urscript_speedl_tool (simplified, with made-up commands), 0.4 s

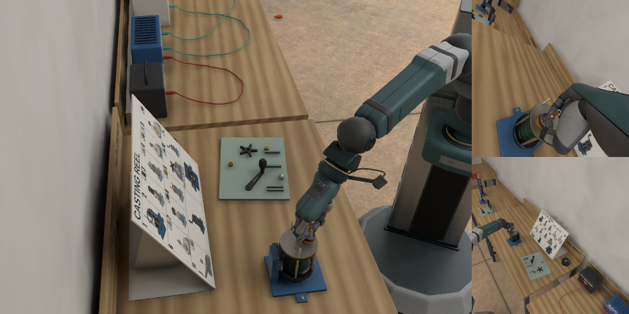R 156 832 690, -7 100 -3, -75 -7 -66, 1, tips 17 34 106, 18 57 108, 6 44 63. Base. Camera 969, 0 66 75, 100 0 0

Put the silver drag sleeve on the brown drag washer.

speedl(in_tool([0.000, -0.001, 0.012, 0.00, 0.00, 0.00]), a=5)
rq_move(255)
set_thumb([0.000, 0.000, 0.000])
set_index([0.000, 0.000, 0.000])
set_middle([0.000, 0.000, 0.000])
set_base([0.000, 0.000, 0.000])
